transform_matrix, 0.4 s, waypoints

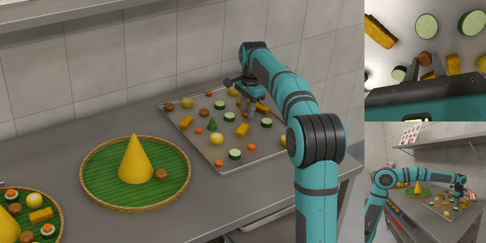R 836 -193 23, 0 0 -100, 99 17 0, 31. Base. Camera -423 566 1023, 75 -31 -58, -37 -93 2
matrix: -0.168 0.986 0.001 0.836 0.986 0.168 0.002 -0.193 0.001 0.002 -1.000 0.023; gripper: 0.031
base: 0.000 0.000 0.000

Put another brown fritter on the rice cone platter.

matrix: -0.168 0.986 0.006 0.836 0.986 0.168 -0.001 -0.184 -0.002 0.006 -1.000 0.056; gripper: 0.030
